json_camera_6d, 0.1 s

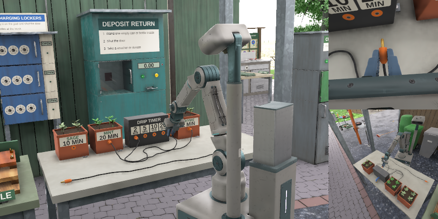R 37 144 1946, -19 71 68, 92 -11 38, 14. Base. Camera 602, -4 -98 -20
{"arm": {"position": [0.037, 0.144, 1.946], "rotation": [-0.349, -0.695, 0.629, 0.917, -0.114, 0.383], "gripper": 0.014}, "base": [0.000, 0.000, 0.000]}

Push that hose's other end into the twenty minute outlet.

{"arm": {"position": [0.024, 0.150, 1.964], "rotation": [-0.374, -0.691, 0.619, 0.901, -0.113, 0.419], "gripper": 0.000}, "base": [0.000, 0.000, 0.000]}
